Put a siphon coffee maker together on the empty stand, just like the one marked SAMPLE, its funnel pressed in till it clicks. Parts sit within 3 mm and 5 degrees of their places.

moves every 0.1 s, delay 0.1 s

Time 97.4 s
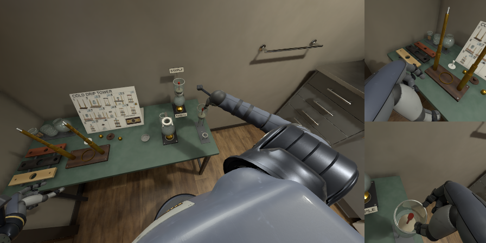C553 R540640388470593521554498584021t515522625i516572626m507544574r490540566l479539560e602595303 L371633272516576563597499476048t515497625i515410625m506456574r490460566l479461559e432625174 E467553

R512505487509508514500t500494500i500506500
R512505488509508513500t500497500i500503500e508511464
R511505489508507512500t500494500i500505500e505511465
R510504490507506511500t500497500i500502500e501512468
R507503492506504508500t500489500i500510500e499510475
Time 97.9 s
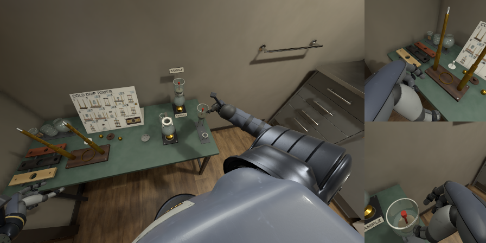C553 R545641383455581538564499577030t515516625i515578626m507544574r490540566l479539560e606600288 L371633272516576563597500476048t515497625i515410625m506456574r490460566l479461559e432625174 E467553

R505502495504503505500t500483500i500517500
Rt500483500i500517500
hold
hold
hold
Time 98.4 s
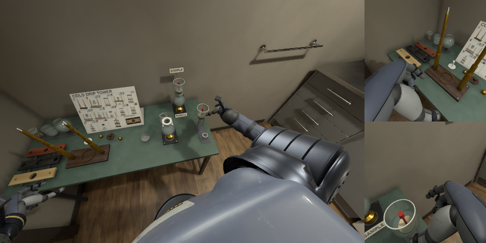C553 R546642381451576544567500574059t515496625i515597626m507544574r490540566l479539560e605602280 L371633272516576563597499477048t515497625i515410625m506456574r490460566l479461559e432625174 E467553

hold
Rt500499500i500501500m499500505r500500501
Rt500496500i502504500m499505523r500497512l501498505
Rt500494499i504507499m498528544r498512541l501500525
Rt500493499i505507499m498552544r497541554l497523546
Ri504504499m496550528r498565542l492558540
Rm501534509r499550518l492563518
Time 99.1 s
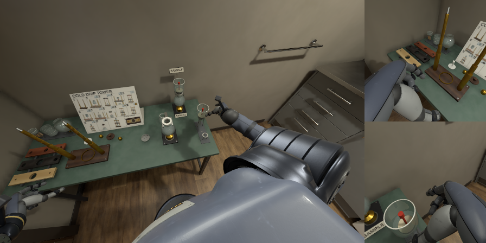C553 R546642381451576544567500574080t515491624i519604625m503567617r488549605l480539586e605602280 L371633272516576563597499477048t515497625i515410625m506456574r490460566l479461559e432625174 E467553

Rm501519501r501531500l496540499
Rr500512498l500516494
Rl500506497
R499500500m500501499
R496504503
